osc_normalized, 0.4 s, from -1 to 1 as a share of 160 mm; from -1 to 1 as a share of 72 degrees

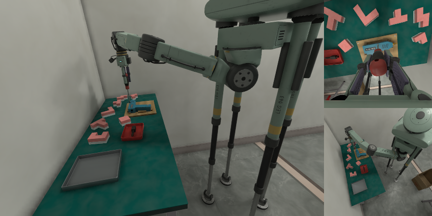R 408 -614 211, 0 0 -100, -69 -72 0, 31. Base. Camera 828 260 414, -57 -72 -41, -76 65 -7

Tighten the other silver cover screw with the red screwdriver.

[0.008, 0.005, -0.001, -0.003, 0.003, -0.713, 0.62, 0.000, 0.000, 0.000]
